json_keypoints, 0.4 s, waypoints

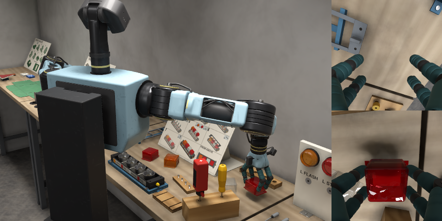R 393 -446 923, 0 0 -100, -49 -87 0, 52, tips 19 -34 131, 19 34 131, -19 34 131, -19 -35 131. L 511 322 965, 0 0 -100, -100 4 0, 66, tips 19 41 130, 19 -42 131, -19 -41 131, -19 41 131. Base. Camera -893 -786 1666, 82 47 -33, 49 -87 -1
{"right": {"points": [392.2, -445.7, 1043.4, 410.2, -414.3, 923.4, 375.1, -477.5, 923.4], "thumb": [18.7, -34.2, 130.7], "index": [18.6, 34.3, 131.0], "middle": [-18.6, 34.1, 130.9], "ring": [-18.6, -34.5, 130.8]}, "left": {"points": [511.4, 321.7, 1085.4, 468.2, 323.7, 965.4, 554.3, 320.2, 965.3], "thumb": [19.1, 40.9, 130.4], "index": [18.6, -41.5, 130.7], "middle": [-18.6, -41.2, 130.6], "ring": [-18.6, 41.3, 130.8]}, "base": [0.0, 0.0, 0.000]}

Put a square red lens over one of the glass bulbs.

{"right": {"points": [357.3, -312.0, 1075.9, 381.1, -295.8, 955.9, 333.2, -327.1, 955.9], "thumb": [18.7, -21.1, 128.6], "index": [18.6, 13.4, 126.1], "middle": [-18.6, 13.2, 125.9], "ring": [-18.6, -14.3, 126.8]}, "left": {"points": [511.2, 322.6, 1085.3, 467.8, 324.4, 965.3, 554.2, 320.8, 965.2], "thumb": [19.0, 41.1, 130.4], "index": [18.6, -42.6, 130.5], "middle": [-18.6, -42.4, 130.5], "ring": [-18.6, 42.2, 130.7]}, "base": [-0.1, 0.1, 0.000]}
